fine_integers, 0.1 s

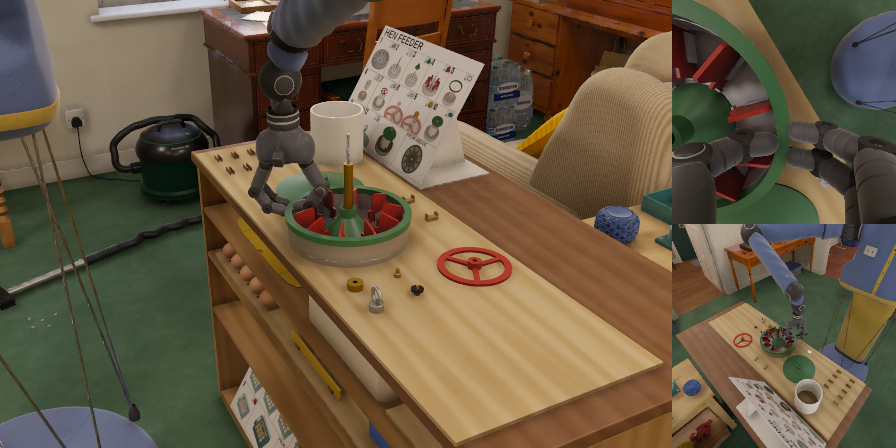R 551 -197 55, 4 1 -100, -82 57 -3, 8, tips 0 -17 158, 15 13 159, -15 13 160. Base. Camera 66 -1439 706, 38 81 -46, 90 -43 -1
55108,-19741,5468,-14301,27519,-164,786,0,-1725,15817,1517,1310,15937,-1517,1313,15991,0,0,0

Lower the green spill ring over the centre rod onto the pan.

55125,-19797,6428,-14300,27504,-191,1306,0,-2025,15817,1517,1610,15937,-1517,1713,15991,-5,4,2
